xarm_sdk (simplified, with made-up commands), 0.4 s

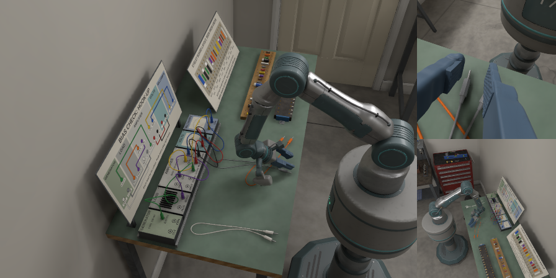R 348 -72 38, -67 -35 -65, -25 94 -25, 32. Base. Camera 252 995 1328, 26 -63 -73, -94 -33 -5
arm.set_servo_cartesian([348.5, -72.0, 38.1, -159.0, -45.5, 179.5])
arm.set_gripper_position(302)
base.move(0.0, 0.0, 0.0)

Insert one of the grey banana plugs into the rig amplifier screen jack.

arm.set_servo_cartesian([362.3, -79.7, 46.5, -172.3, -57.6, 191.0])
